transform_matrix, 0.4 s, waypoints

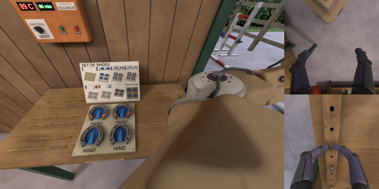R -30 -552 35, 0 0 -100, 81 58 0, 9, tips 0 -15 145, 0 11 145. L 306 313 97, 0 0 -100, -63 77 0, 126, tips 0 74 147, 0 -73 147. Base. Head -56 44. Camera 62 -69 610, 40 -60 -70, -83 -56 0
right matrix: -0.583 0.812 0.004 -0.030 0.812 0.583 -0.002 -0.552 -0.004 0.002 -1.000 0.035; gripper: 0.009; thumb: 0.000 -0.015 0.145; index: 0.000 0.011 0.145
left matrix: -0.774 -0.634 0.003 0.306 -0.634 0.774 0.003 0.313 -0.004 0.000 -1.000 0.097; gripper: 0.126; thumb: 0.000 0.074 0.147; index: 0.000 -0.073 0.147
base: 0.000 0.000 0.000
head: -0.982 0.772

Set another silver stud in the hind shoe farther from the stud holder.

right matrix: -0.587 0.810 0.004 -0.030 0.810 0.587 -0.002 -0.552 -0.004 0.002 -1.000 0.052; gripper: 0.000; thumb: 0.000 -0.007 0.142; index: 0.000 -0.003 0.139
left matrix: -0.774 -0.634 0.003 0.306 -0.634 0.774 0.003 0.313 -0.005 0.000 -1.000 0.097
